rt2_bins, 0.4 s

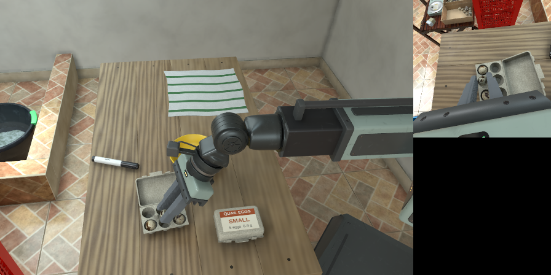R 587 516 826, 32 43 -84, 81 -58 1, 23. Camera 258 851 1519, 40 -60 -70, -81 -59 4

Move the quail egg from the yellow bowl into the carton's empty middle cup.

0 128 128 116 129 128 128 206
